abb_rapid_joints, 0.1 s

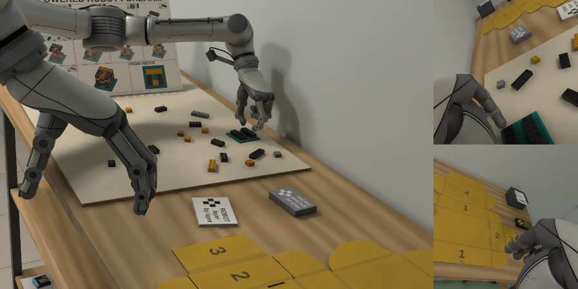R joints 60 110 -47 117 -86 60 -148, 492 -399 280, 0 0 -100, 100 0 0, 104, tips 9 -10 133, 25 112 135, 7 113 135, -11 113 131. L joints 50 56 -30 58 98 -76 -51, 722 466 34, -5 -8 -100, -60 80 -3, 19, tips 16 -26 122, 17 -75 124, 7 -47 80, -11 -43 72. Torso joints 670. Base. Camera 619 -997 598, 2 92 -39, 100 2 8
T_ROB_R: MoveAbsJ [60.0,110.1,-47.2,117.5,-86.1,60.4,-147.9], vmax, fine, tool0;
T_ROB_R: g_MoveTo 103.7;
T_ROB_R: Set_thumb [8.8,-10.0,133.1];
T_ROB_R: Set_index [24.9,112.2,134.9];
T_ROB_R: Set_middle [6.5,112.7,135.3];
T_ROB_R: Set_ring [-11.4,113.1,131.3];
T_ROB_L: MoveAbsJ [49.8,56.0,-30.0,58.3,98.0,-75.6,-51.4], vmax, fine, tool0;
T_ROB_L: g_MoveTo 18.7;
T_ROB_L: Set_thumb [15.6,-25.9,122.2];
T_ROB_L: Set_index [17.3,-74.6,123.9];
T_ROB_L: Set_middle [7.1,-47.0,79.7];
T_ROB_L: Set_ring [-10.7,-43.4,71.6];
Set_torso [670.3];
Set_base [0.0,0.0,0.0];

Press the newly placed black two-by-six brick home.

T_ROB_L: MoveAbsJ [50.0,55.8,-30.0,57.6,97.9,-75.6,-51.8], vmax, fine, tool0;
T_ROB_L: g_MoveTo 13.0;
T_ROB_L: Set_thumb [16.6,-29.2,122.2];
T_ROB_L: Set_index [17.8,-70.5,123.8];
T_ROB_L: Set_middle [7.1,-47.0,79.8];
T_ROB_L: Set_ring [-10.7,-43.6,71.0];
Set_base [-0.2,-0.1,0.0];
